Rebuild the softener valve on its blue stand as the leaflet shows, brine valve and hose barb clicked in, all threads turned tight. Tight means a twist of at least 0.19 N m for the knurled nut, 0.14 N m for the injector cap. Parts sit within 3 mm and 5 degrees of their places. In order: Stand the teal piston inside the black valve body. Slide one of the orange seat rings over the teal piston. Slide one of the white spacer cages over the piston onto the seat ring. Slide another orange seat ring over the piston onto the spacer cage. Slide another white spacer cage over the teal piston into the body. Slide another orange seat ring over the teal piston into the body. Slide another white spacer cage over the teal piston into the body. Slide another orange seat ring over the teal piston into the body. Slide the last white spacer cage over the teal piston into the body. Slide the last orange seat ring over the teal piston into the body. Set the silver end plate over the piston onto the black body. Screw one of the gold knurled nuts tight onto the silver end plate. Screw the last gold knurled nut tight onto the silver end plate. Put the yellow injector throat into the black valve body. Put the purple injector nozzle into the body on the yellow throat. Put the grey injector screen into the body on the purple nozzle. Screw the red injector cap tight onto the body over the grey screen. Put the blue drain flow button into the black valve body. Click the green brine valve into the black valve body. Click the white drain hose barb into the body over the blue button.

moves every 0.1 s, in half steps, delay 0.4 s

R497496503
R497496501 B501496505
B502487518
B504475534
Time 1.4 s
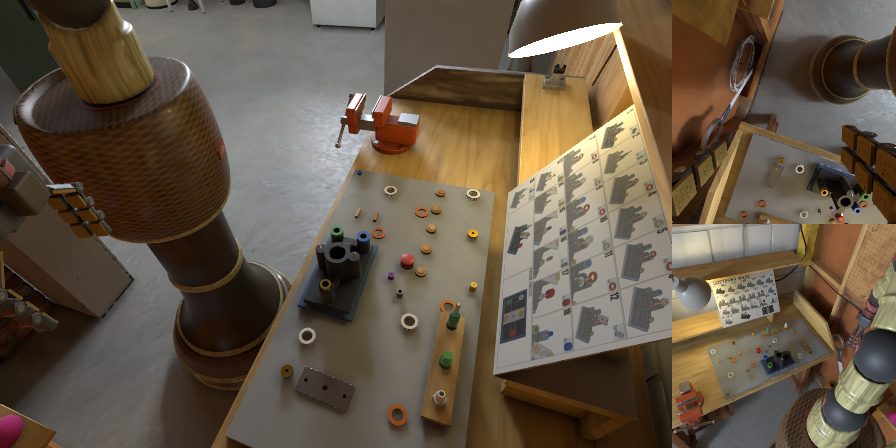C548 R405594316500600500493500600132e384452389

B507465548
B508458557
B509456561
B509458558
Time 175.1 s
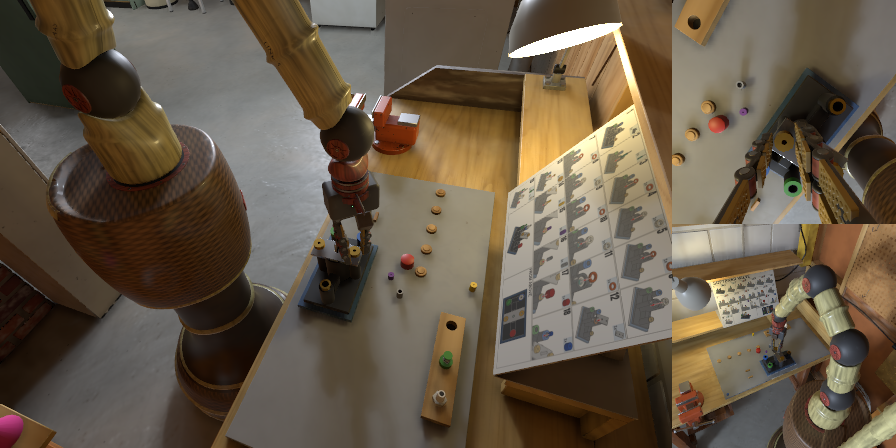C548 R495650368500600500405500469029e440495389

R497496501
hold
hold
hold
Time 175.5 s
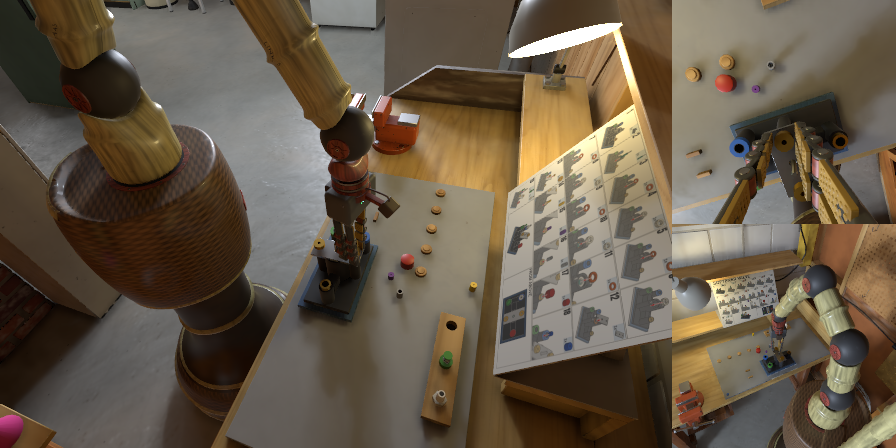C548 R495650368500600500444499417029e440495389

R497498501501502498484
hold
R497496501500508500500
R499496502500520500500
R499496502500538500500
R497496501500558500500
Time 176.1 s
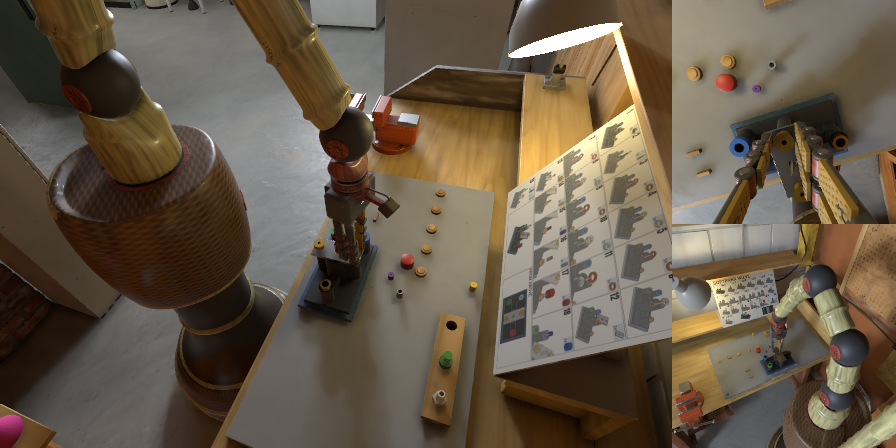C548 R495650368500600500443500418029e439495389

R497496501500580500500
R497496501500596500500
R497496501500602500500
R497496501500602500500
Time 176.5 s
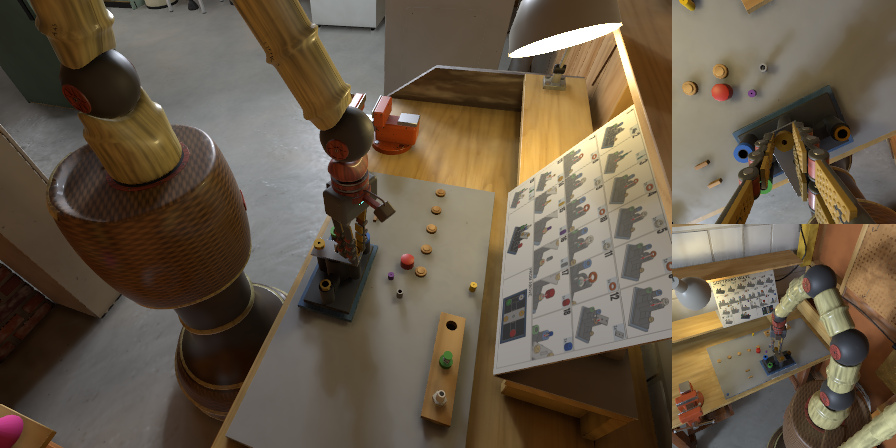C548 R495650368500600500427500431022e440495389

R497496501500604500500
R497496501500604500500
R497496501500604500500
R497496501500604500500
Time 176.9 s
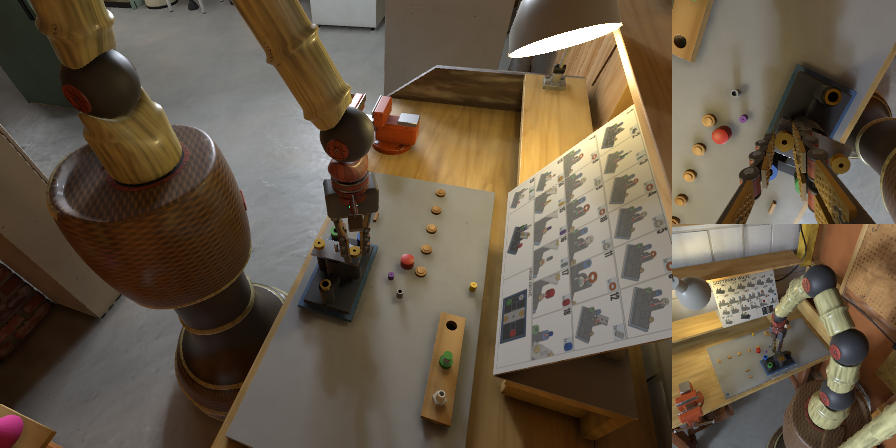C548 R495650368500600500400500496021e440495389

R497496501500604500500
R497496501500604500500
R497496501500604500500
R497496501500604500500
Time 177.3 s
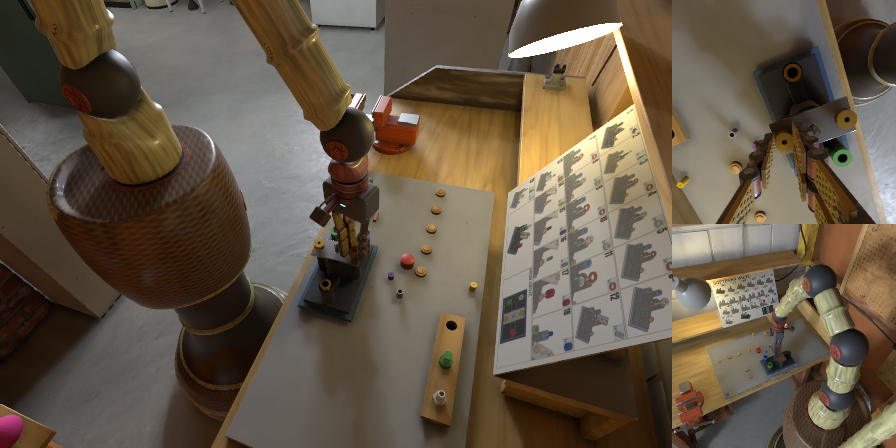C548 R495650368500600500420500560021e440495389

R497496501500604500500
R497496501500604500500
R497496501500602500500
R497496501500602500500
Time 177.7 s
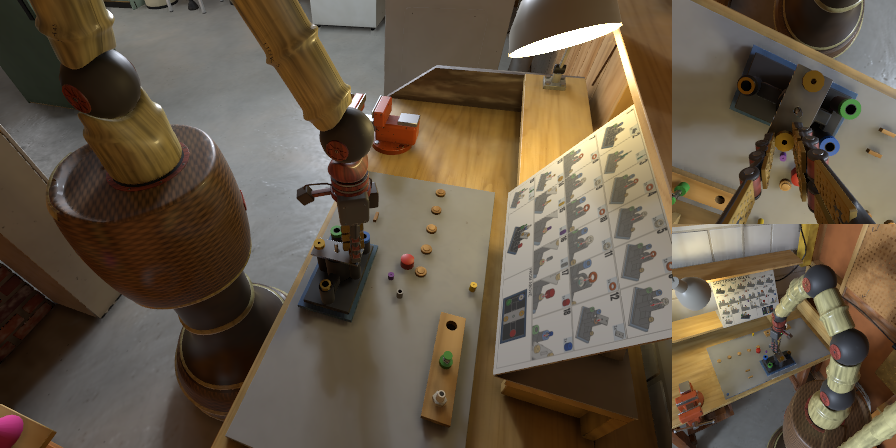C548 R495650367500600500496500600021e440495388

R497496501500604500500
R497496501500604500500
R497496501500604500500
R499496502500604500500
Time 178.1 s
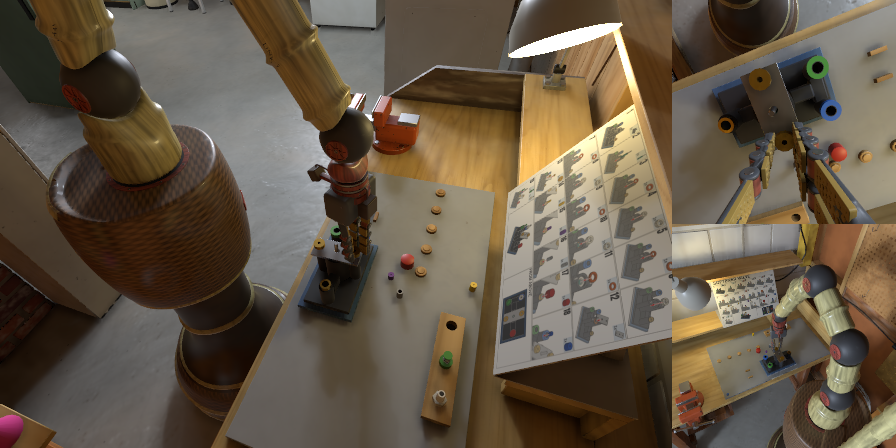C548 R495650367500600500568500574021e440495388

R499496502500604500500
R499496502500604500500
R499496502500604500500
R499496502500604500500
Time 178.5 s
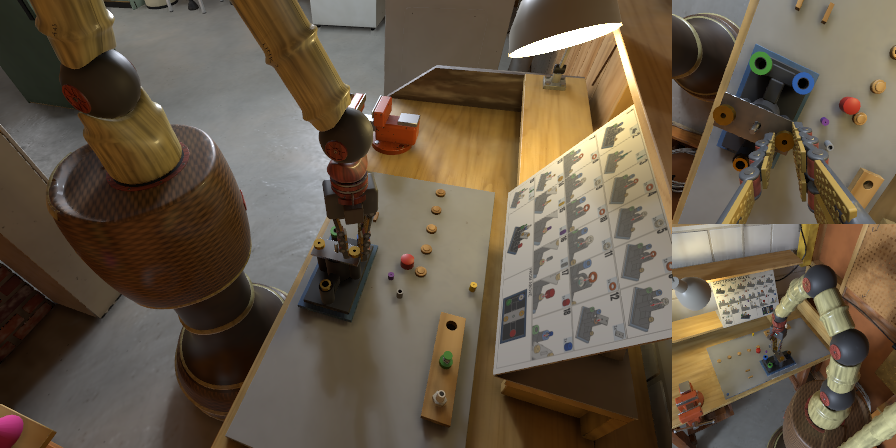C548 R495650368500600500600500504021e440495388

R497496501500604500500
R497496501500604500500
R497496501500604500500
R497496501500596500500
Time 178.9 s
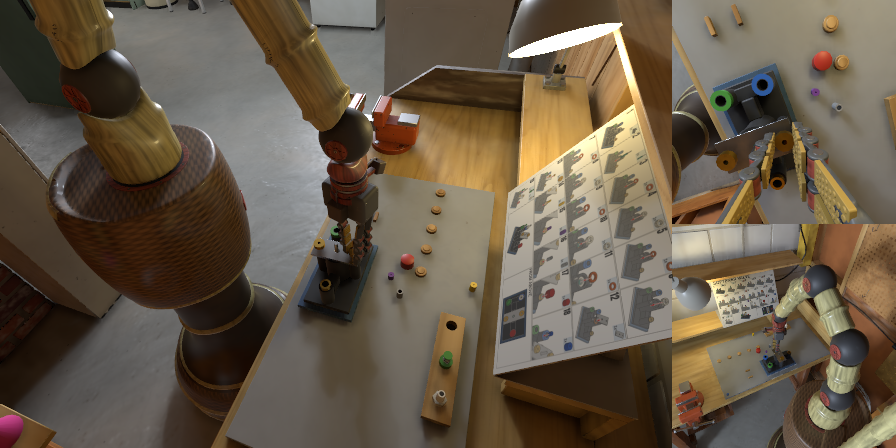C548 R495650368500600500573500432021e440495388

R497496501500560500500
hold
hold
R497496501500500500500
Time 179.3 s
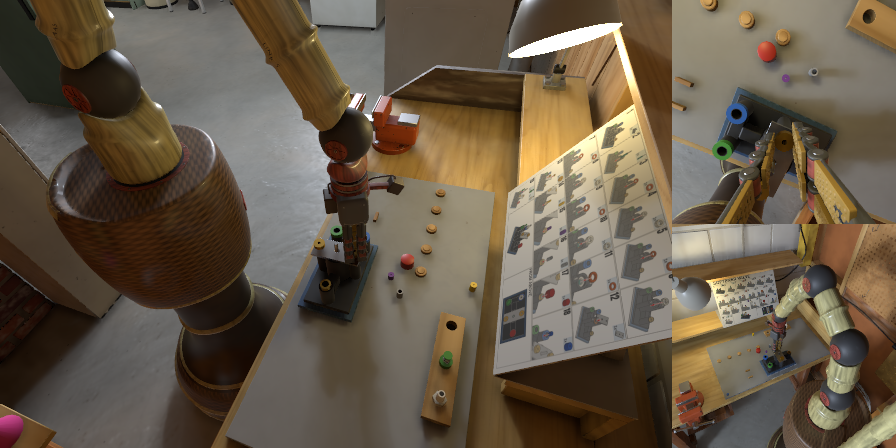C548 R495650368500600500504500400021e440495389

hold
R497496501500500500510
R497496501500498500507
hold
R497496501500492500500
R497496501500482500500
R497496501500462500500
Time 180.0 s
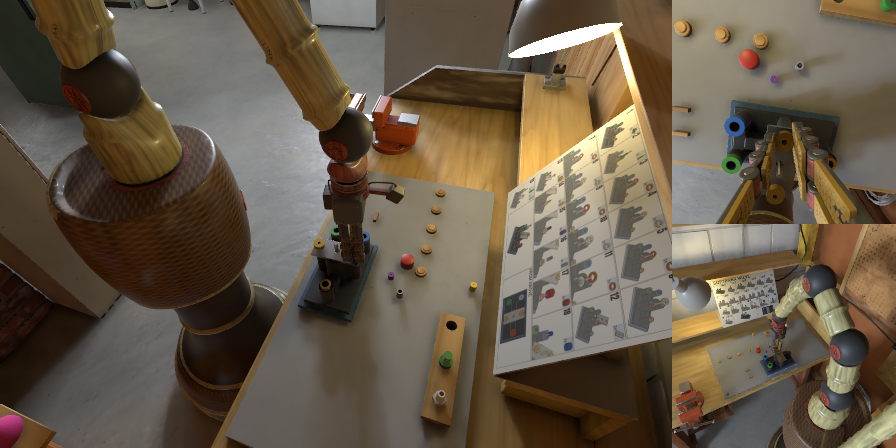C548 R495650368500600500487500401021e440495389

R497496501500442500500
R497496501500420500500
R497496501500404500500
R497498501500398500500
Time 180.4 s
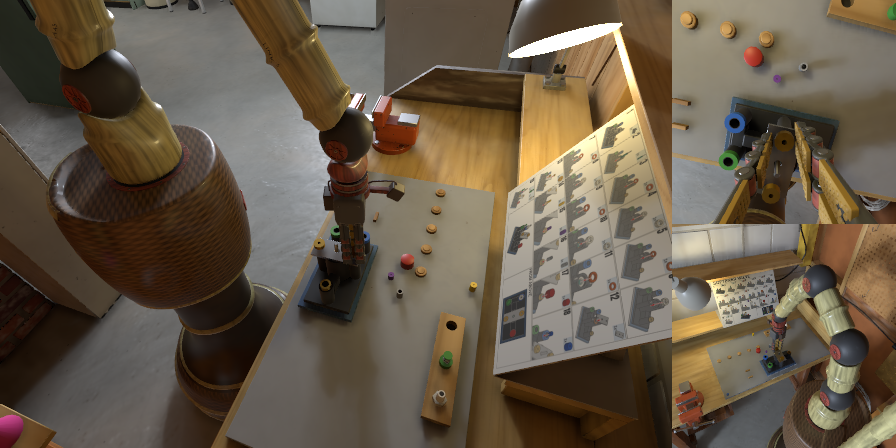C548 R495650368500600500498500400029e440495389

R497498501500396500500
R497496501500396500500
R498496499500398500500
R498496499500398500500
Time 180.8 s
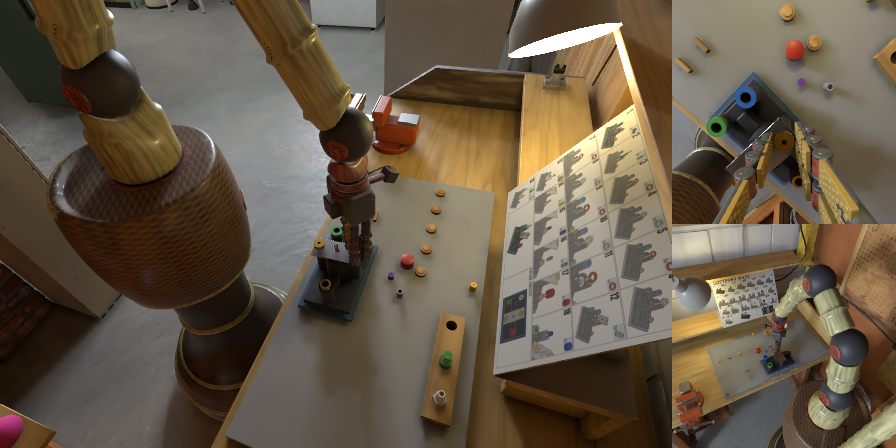C548 R495650368500600500549500413029e440495389

R497496501500396500500
R497496501500396500500
R497496501500396500500
R497498501500396500500
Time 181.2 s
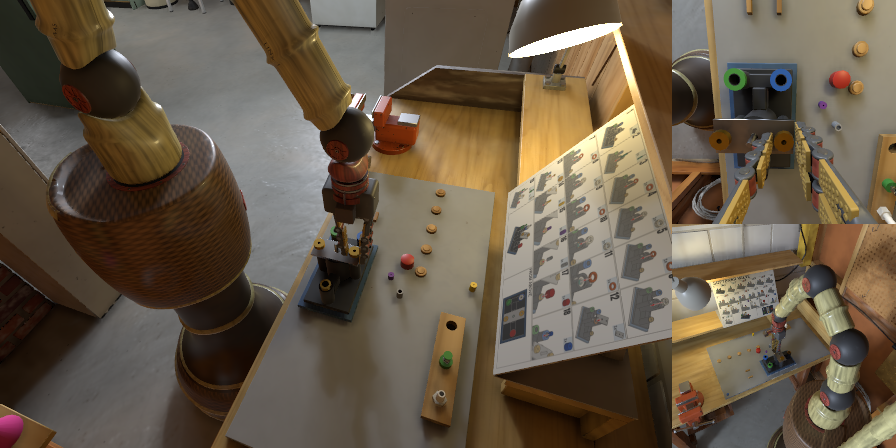C548 R495650368500600500598500482029e440495389

R497498501500396500500
R497496501500398500500
R497496501500398500500
R497496501500396500500
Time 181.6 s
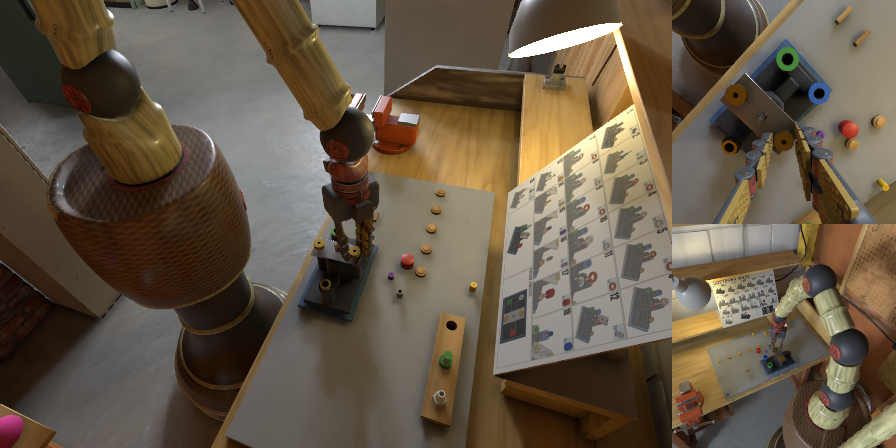C548 R495650368500600500582500557029e440495389

R497498501500396500500
R497496501500396500500
R497496501500396500500
R499496502500396500500
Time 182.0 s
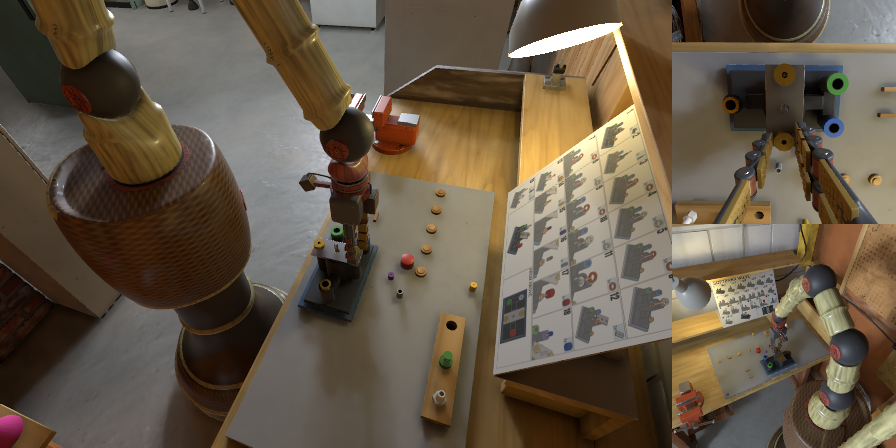C548 R495650368500600500518500598029e440495389

R499498502500398500500
R497496501500398500500
R497496501500396500500
R497496501500396500500
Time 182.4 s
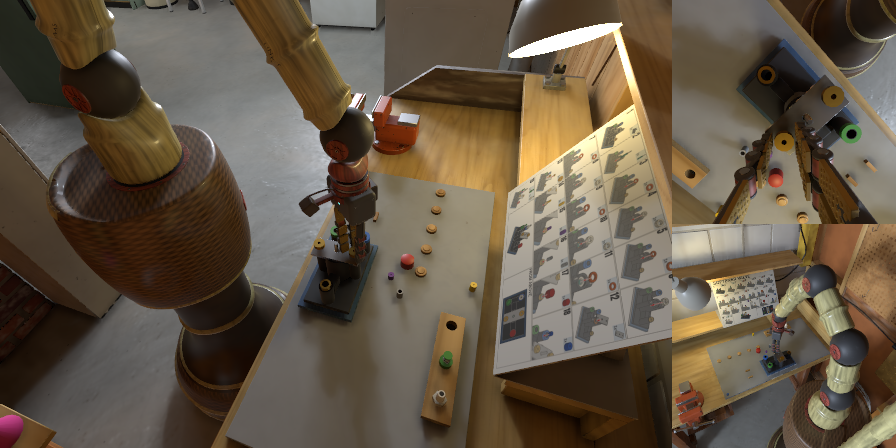C548 R495650368500600500443500582029e440495388

R497498501501396498500
R497498501501396498500
R497496501500396500500
R497496501500396500500
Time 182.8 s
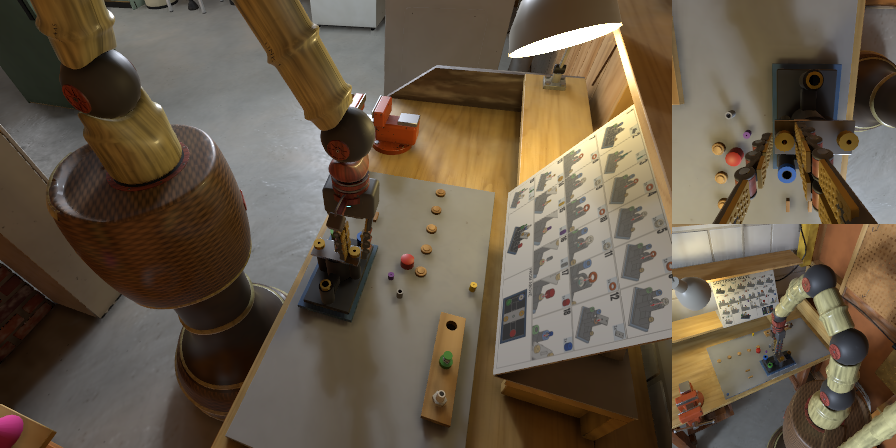C548 R496650368500600500402500518029e440495388

R497496503500404500500
R497496503500442500500
R497496501500480500500
hold
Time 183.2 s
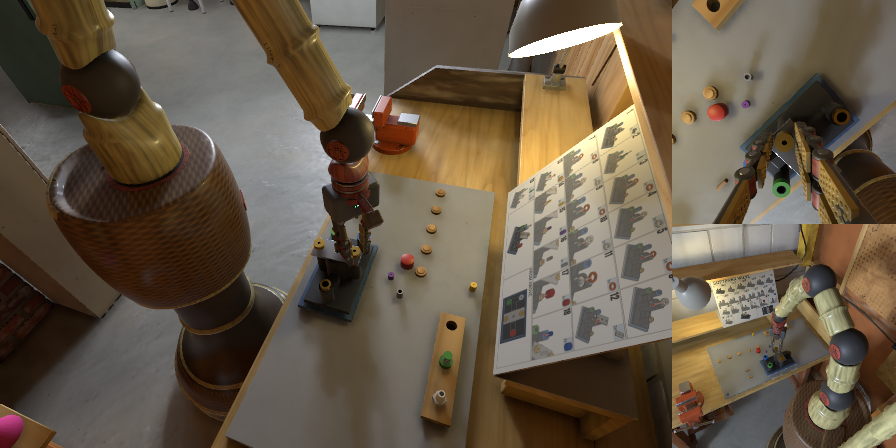C548 R496650368500600500418500443029e440495388

hold
R497496501501502498484
hold
R497496501498508499500
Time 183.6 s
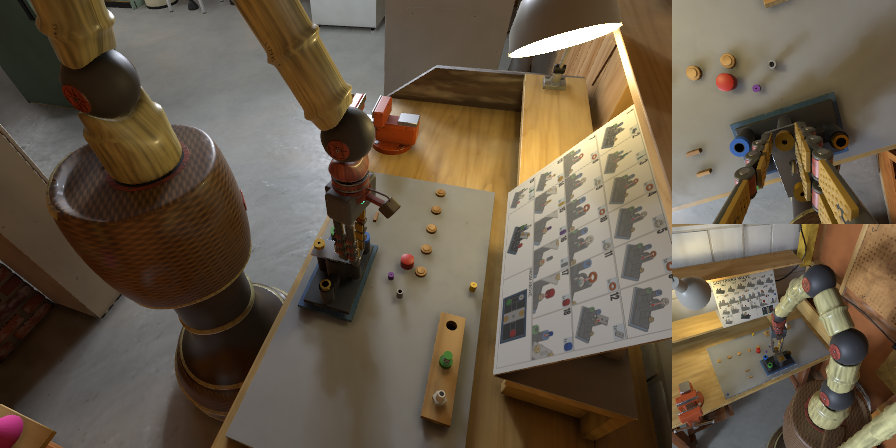C548 R495650368500600500444500417029e440495389

R497498501498520499500
R497498501500538500500
R497496501500558500500
R499496502500580500500
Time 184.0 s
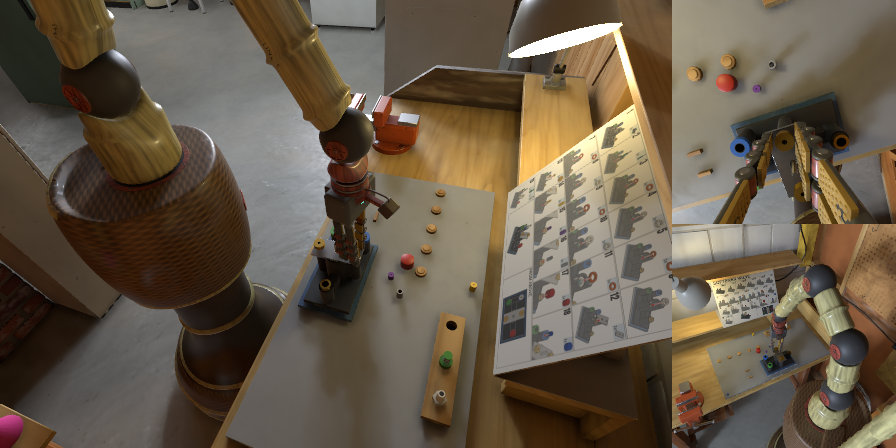C548 R495650368500600500442500418026e440495388

R499496502500596500500
R499496502500602500500
R499496502500604500500
R499496502500604500500
